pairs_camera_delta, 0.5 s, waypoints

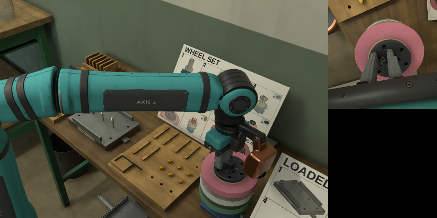R 155 138 847, 0 78 63, 77 -41 50, 19. Base. Camera 1644, 0 -78 -62

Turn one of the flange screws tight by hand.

position x=-2 y=+4 z=-5 rotation rx=-0.3 ry=-46.6 rz=-37.1 grip=-6 | base forward=+0 left=+0 turn_left=+0.0
